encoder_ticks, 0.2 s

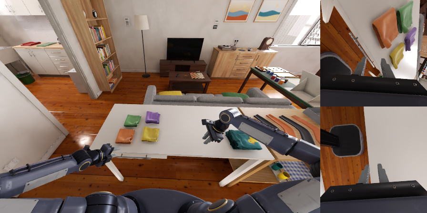R joints 62 47 77 105 -54 73 -59, 427 -256 1001, -1 24 -97, 100 1 0, 22. L joints 99 34 67 138 -88 9 91, 354 299 936, 55 -29 -78, 63 -47 62, 40. Torso joints 574. Base. Camera 56 4 1596, 75 4 -66, 5 -100 0
2757,2580,2922,3247,1432,2882,1381,22,3179,2440,2811,3618,1050,2146,3079,40,574,0,0,2048

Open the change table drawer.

2757,2581,2921,3247,1431,2882,1381,22,3209,2527,2775,3606,982,2121,3093,40,575,0,0,2048
